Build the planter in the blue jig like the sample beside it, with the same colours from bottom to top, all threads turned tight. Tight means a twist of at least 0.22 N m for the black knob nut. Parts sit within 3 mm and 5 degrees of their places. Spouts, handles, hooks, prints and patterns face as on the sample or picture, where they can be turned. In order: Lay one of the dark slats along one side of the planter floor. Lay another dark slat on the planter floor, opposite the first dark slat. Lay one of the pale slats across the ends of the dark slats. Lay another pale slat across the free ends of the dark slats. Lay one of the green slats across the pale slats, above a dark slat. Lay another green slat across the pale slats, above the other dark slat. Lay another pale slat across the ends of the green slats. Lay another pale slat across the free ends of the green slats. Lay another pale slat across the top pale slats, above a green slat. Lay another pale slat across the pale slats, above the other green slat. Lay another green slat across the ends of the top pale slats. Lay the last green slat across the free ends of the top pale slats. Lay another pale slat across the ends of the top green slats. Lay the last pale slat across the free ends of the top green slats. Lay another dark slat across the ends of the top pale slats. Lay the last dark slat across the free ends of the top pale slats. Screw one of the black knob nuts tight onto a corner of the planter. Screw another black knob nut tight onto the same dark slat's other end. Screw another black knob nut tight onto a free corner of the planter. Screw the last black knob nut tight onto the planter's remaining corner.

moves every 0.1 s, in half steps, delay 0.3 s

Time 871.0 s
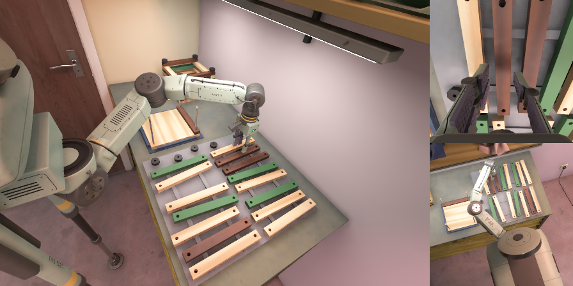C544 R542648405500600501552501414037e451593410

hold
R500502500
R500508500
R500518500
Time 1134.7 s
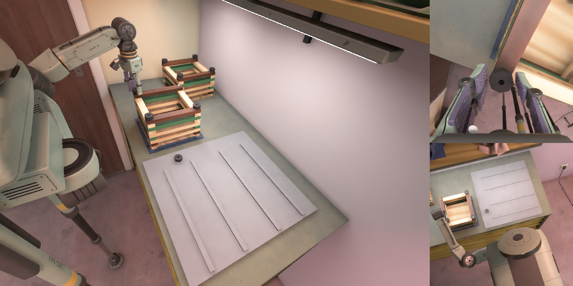C544 R419621459500600500589500455043e360589397

R500500500500394500500
R500500500500394500500e500500500
R500500500500394500500e500500500
R500500500500394500500e499504502
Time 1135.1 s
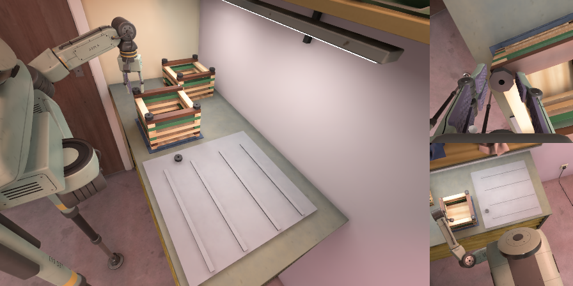C544 R419620459500600500595500532043e360589397

R500500500500394500500
R500500500500394500500e499498497
R498500499500398500500e500502500
R500500500500414500500
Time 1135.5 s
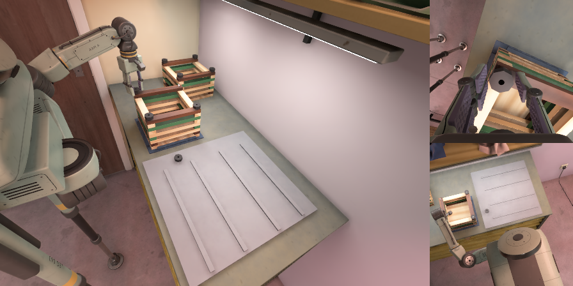C544 R419620459500600500545500589043e360589397

R500500500500432500479e499504502
R500500500500458500500
R500500500500482500500
hold
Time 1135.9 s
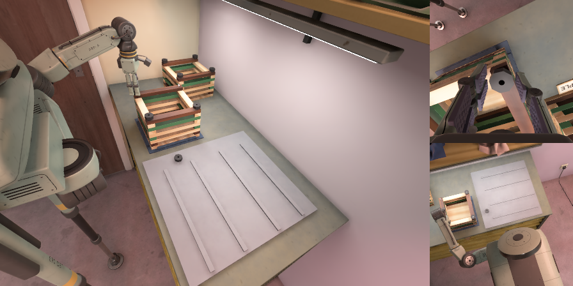C544 R419620459500600500477500597043e360589397

hold
R500498500500524500500
R500498500500550500500
R500498500500576500500e499518509
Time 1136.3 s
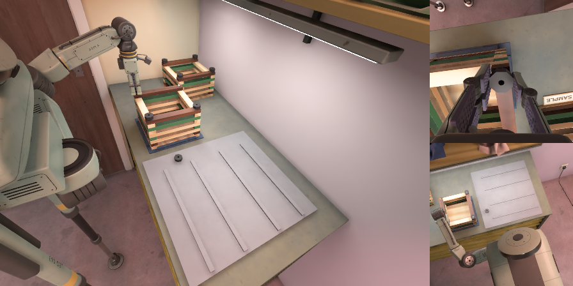C544 R419621459500600500465500594033e360589397

R500498500500596500500e500498500
R500498500500604500500e499496497
R500498500500608500500e500504500
R500498500500606500500e499498497
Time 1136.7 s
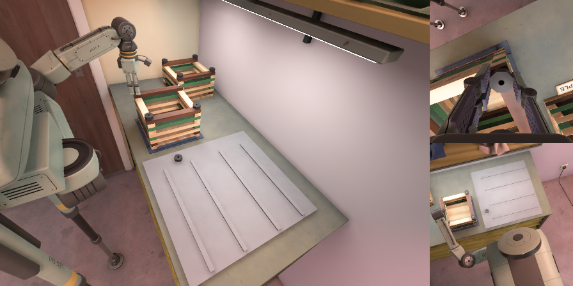C544 R419621459500600500506500600032e360591399

R500498500500604500500e500500500
R500498500500608500500e500500500
R498500499500610500500e498496496
R498498499500606500500
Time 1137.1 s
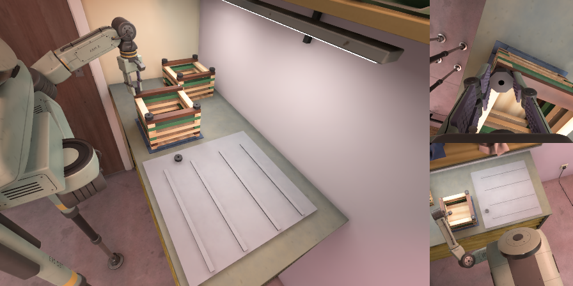C544 R419621460500600500575500566032e360592399

R498498499500606500500e502498501
R498498499500606500500e499496497
R498498499500604500500e500500500
R498498499500608500500e501494498
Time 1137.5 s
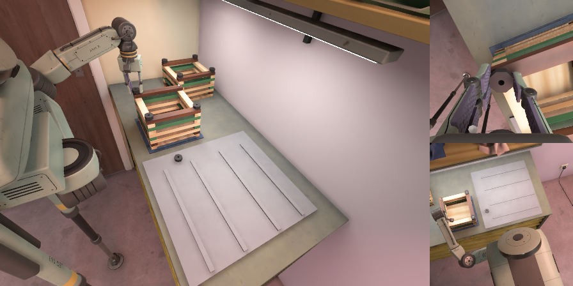C544 R419621460500600500600500492032e360592399

R498498499500608500500e500500500
R498498499500608500500e500500500
R498498499500606500500e500498500
R498498499500606500500e499504502
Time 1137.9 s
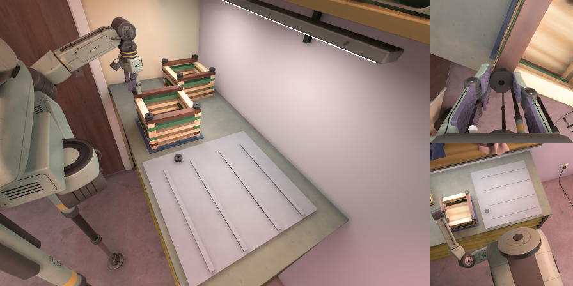C544 R419621460500600500565500424032e360592399

R497498501499604502500e501496498
R497498501499608502500e502500501
R497498501500606500500e501504503
R497498501500606500500e501494498
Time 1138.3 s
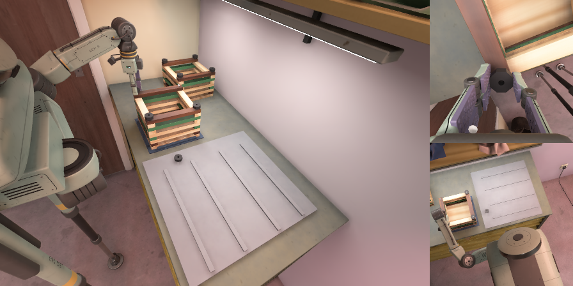C544 R419621459500600500492500400032e360592399

R497498501500606500500e502498501
R497498501500606500500e502498501
R499498502500604500500e501496498
R499498502500606500500e502506504
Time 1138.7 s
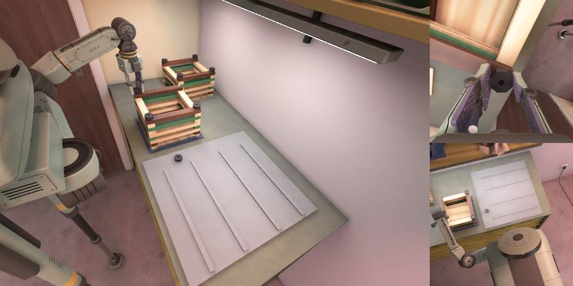C544 R419621459500600500423500436032e360592399

R499498502500604500500
R499498502500588500500e501504503
R499498502500566500511e500484493
R499498502500538500500
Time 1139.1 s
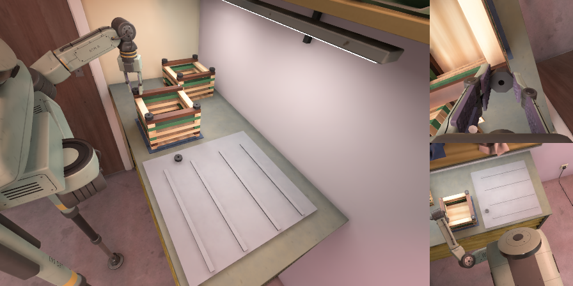C544 R419621459500600500400500509032e360594400

R500498500500520500500
hold
hold
hold
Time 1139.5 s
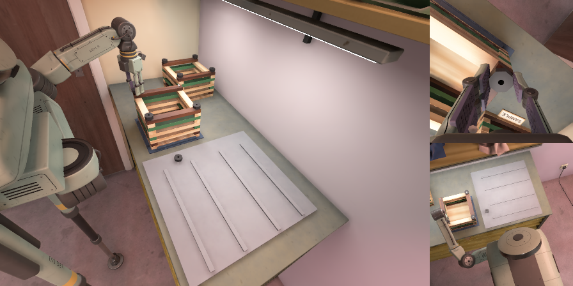C544 R419620460500600500412500548041e360592399

hold
hold
R500500500500476500500e499490494
R500500500500448500500
R500500500500422500500e501480488
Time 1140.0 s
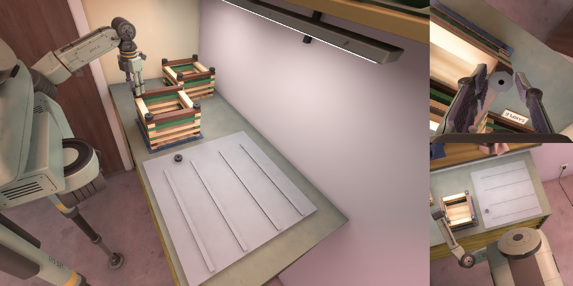C544 R419621459500600500413500550043e360593399

R500502500500406500500
R500500500500396500500e499494497
R500500500500392500500e499506504
R500500500500394500500
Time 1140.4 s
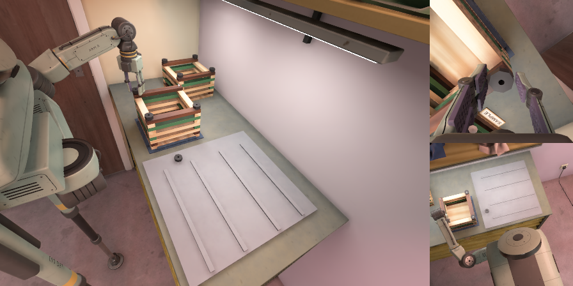C544 R419621459500600500400500500043e360589397

R500500500500392500500e501496498
R500500500500394500500e502500501
R500500500500394500500e501504503
R500500500500394500500
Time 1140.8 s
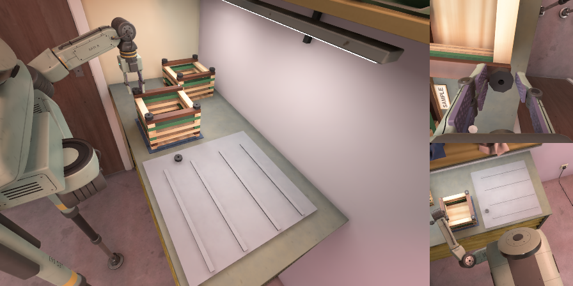C544 R419621459500600500430500428043e360589397

R500500500500394500500e501502503
R500500500500392500500
R500500500500394500500e501502503
R500500500500394500500
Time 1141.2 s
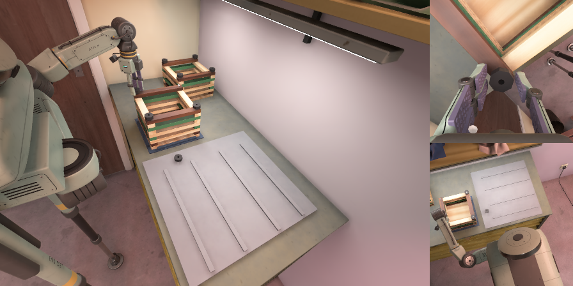C544 R419621459500600500502500400043e360589397

R500500500500394500500e502502501
R500500500500394500500
R500500500500394500500e500502500
R500500500500394500500
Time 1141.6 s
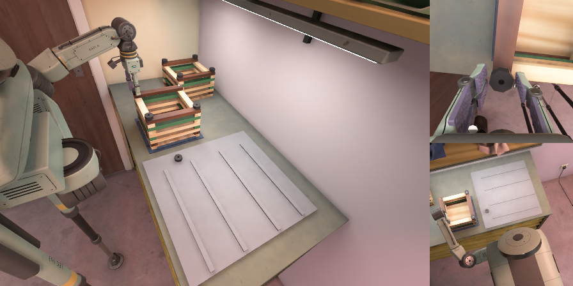C544 R419621459500600500573500431043e360589397

R500500500500394500500e499506504
R500500500500394500500
R500500500500394500500e500500500
R500500500500392500500e500502500
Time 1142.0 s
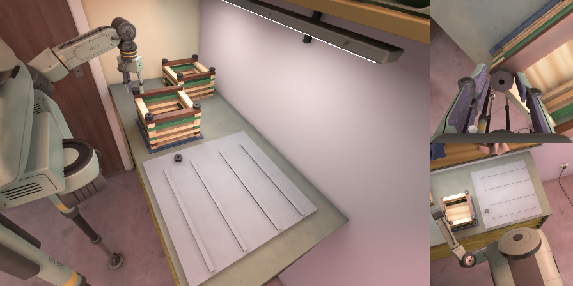C544 R419621459500600500600500503043e360589397

R500500500500394500500e499506502
R500500500500392500500
R500500500500394500500e498500499
R500500500500394500500
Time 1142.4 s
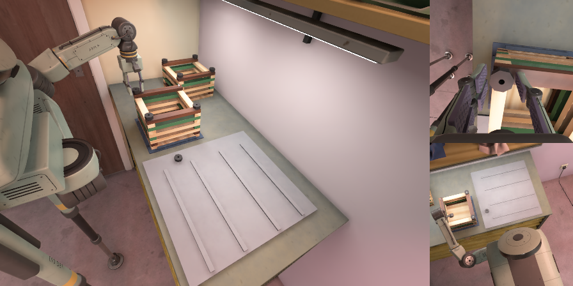C544 R419621459500600500568500573043e360589398

R500500500500398500500e499506502
R500500500500414500500
R500500500500434500479e500502500
R500500500500460500500
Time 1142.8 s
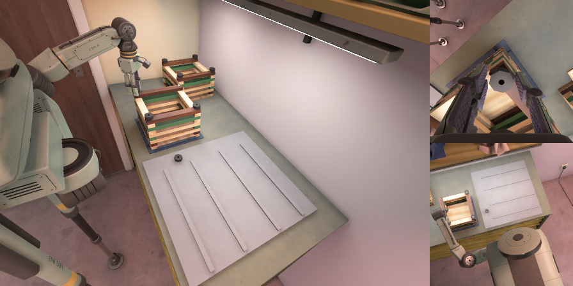C544 R419621459500600500497500600043e360589398

R500500500500480500500
hold
hold
hold
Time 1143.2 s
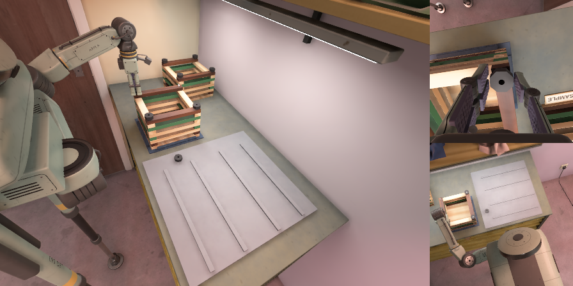C544 R419621460500600500464500593033e360589397

hold
R500500500500524500500
R500500500500552500500
R500500500500578500500e498516506
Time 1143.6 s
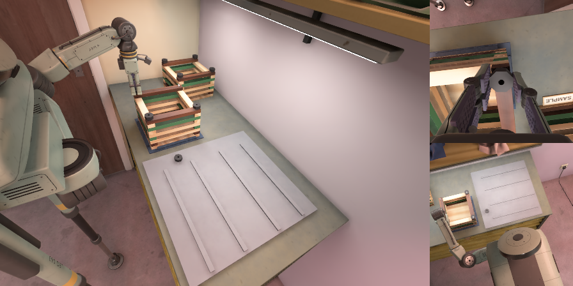C544 R419621459500600500463500593032e360589397

R500500500500596500500e499496497
R500500500500606500500
R500500500500606500500e498502499
R500500500500608500500e498496496
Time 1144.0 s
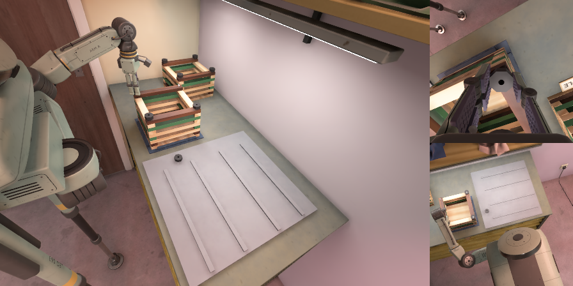C544 R419621460500600500516500599032e360591398

R500500500500608500500
R500500500500608500500e500500500
R500500500500608500500e497494493
R498500499500606500500e498502499
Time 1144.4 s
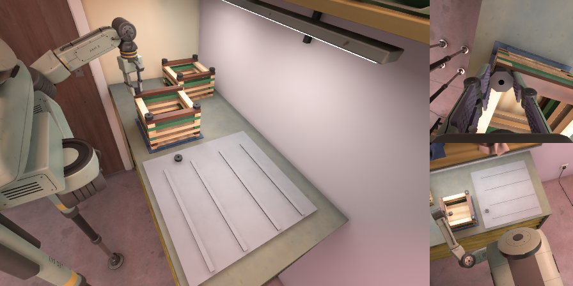C544 R419621460500600500581500559032e360592399

R498500499500608500500e498498499
R498500499500604500500e499504502
R500500500498606499500e502500501
R500500500498606499500e501496498
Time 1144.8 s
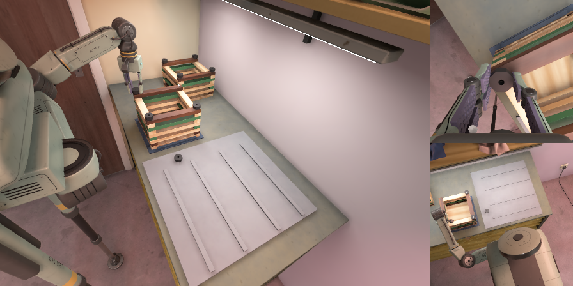C544 R419621460500600500599500483032e360591399

R498500499500608500500
R498500499500606500500e500498500
R498500499500606500500e501494498
R498500499500606500500e502502504
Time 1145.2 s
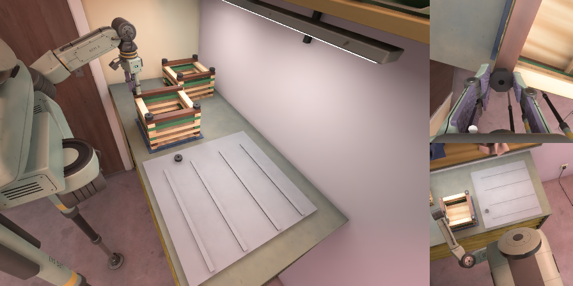C544 R419621460500600500557500418032e360592399

R500500500499606502500e501496498
R500500500499604502500e502500501
R500500500499608502500e502498501
R498500499499608502500e499496497
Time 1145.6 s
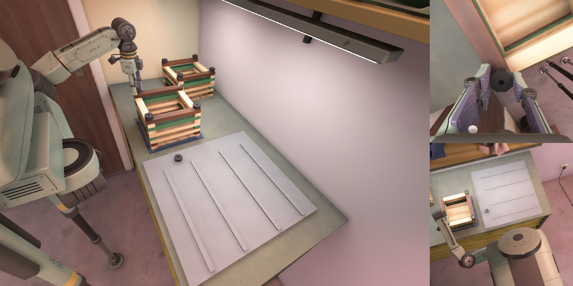C544 R419621459500600500483500402032e360592398

R498500499500608500500e501504503
R500500500499608502500e503498499
R500500500499606502500e503500502
R500500500500608500500e501510506
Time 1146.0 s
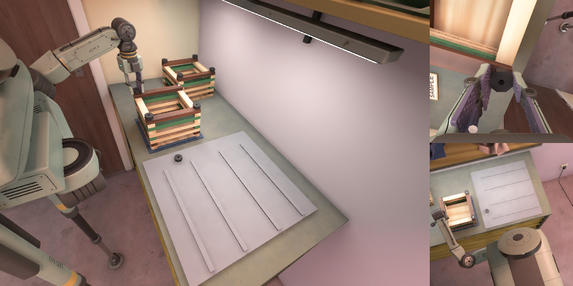C544 R419621459500600500418501443032e360592399

R500500500500604500500e500498500
R500500500500586500500e501490496
R500500500500568500511
R500500500500540500500
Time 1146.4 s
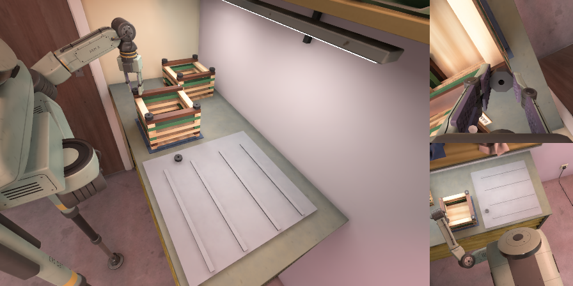C544 R419621459500600500401500517032e360592399

R500500500500520500500
hold
R500500500
hold
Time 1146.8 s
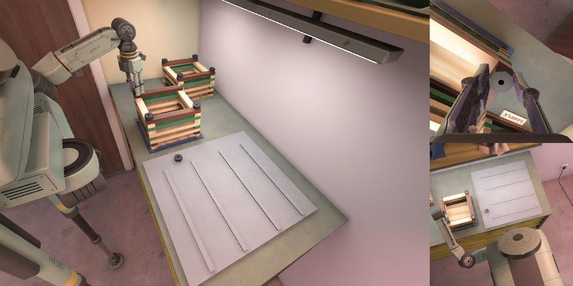C544 R419621459500600500413501550043e360593399

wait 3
R500500500500476500500e501490496
R500500500500450500500
R500498500502422501500e501476488
R500500500500404500500
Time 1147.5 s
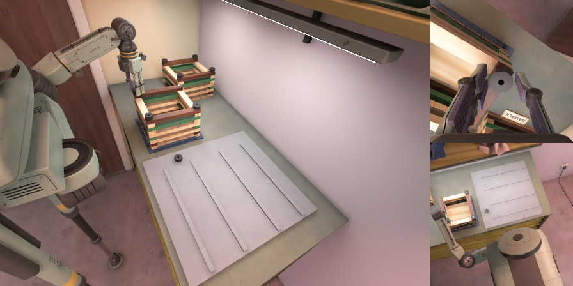C544 R419621459500600500413501548043e360593399

R500500500500394500500e501490496
R500500500500394500500
R500500500500396500500e500500500
R500500500500392500500e499508504
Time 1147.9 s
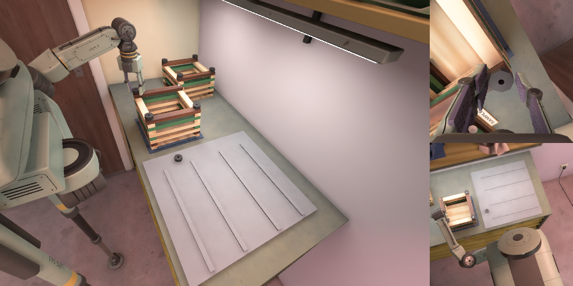C544 R419621459500600500401500489043e360589397

R500500500500394500500
R500500500500394500500e500500500
R500500500500396500500
R500500500500394500500e502500501
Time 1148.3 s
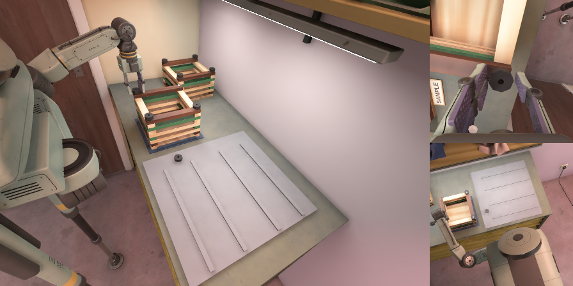C544 R419621460500600500438500422043e360589397

R500500500500394500500e501504503
R500500500500392500500
R500500500500394500500e499504502
R500500500500396500500
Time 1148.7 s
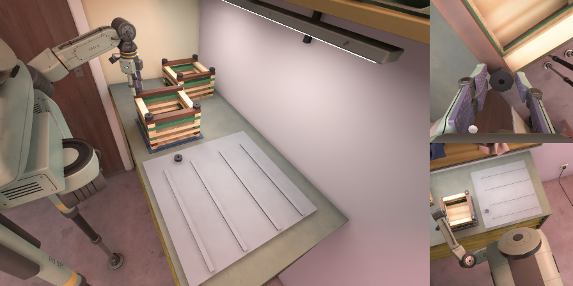C544 R419621459500600500510500401043e360589397

R500502500500394500500e500502500
R500500500500392500500e500502500
R500500500500392500500
R500498500500394500500e501494498
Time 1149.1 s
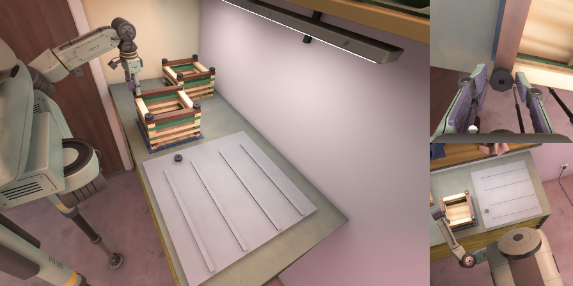C544 R419621460500600500578500437043e360589397

R500500500500392500500e500500500
R500500500500392500500e499506502
R500500500500394500500e497506501
R500500500500394500500e499504502
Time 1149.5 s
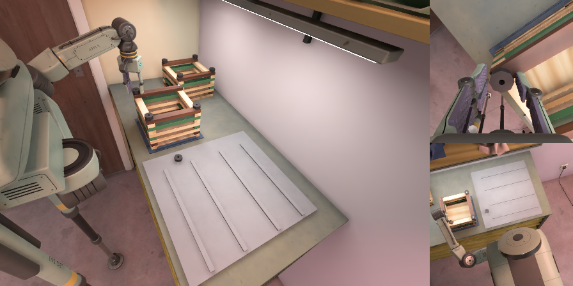C544 R419621459500600500599500512043e360589397

R500500500500396500500
R500500500500394500500e498498496
R500500500500392500500e499504502
R500500500500398500500
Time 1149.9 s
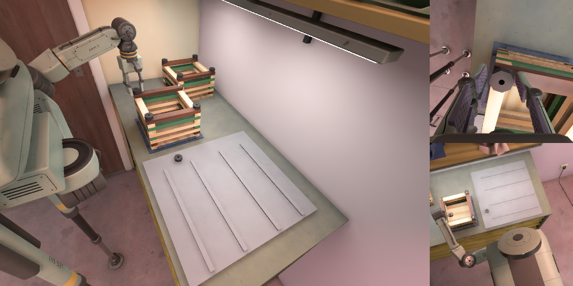C544 R419621459500600500562500578043e360589397

R500500500500414500500e500500500
R500500500500434500479
R500500500500458500500
R500500500500480500500
